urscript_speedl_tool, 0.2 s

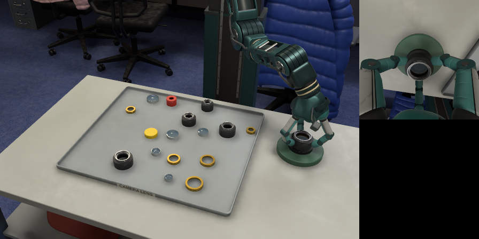R 335 708 840, 0 100 1, -80 -1 60, 54, tips 0 -36 145, 31 18 143, -30 18 144. Base. Camera 755, -1 60 80, 100 1 0

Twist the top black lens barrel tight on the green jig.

speedl(in_tool([0.002, -0.004, 0.000, 0.03, 0.02, 0.25]), a=5)
rq_move(157)
set_thumb([0.000, -0.027, 0.013])
set_index([0.030, 0.016, 0.015])
set_middle([-0.028, 0.018, 0.016])
set_base([0.000, 0.000, 0.00])
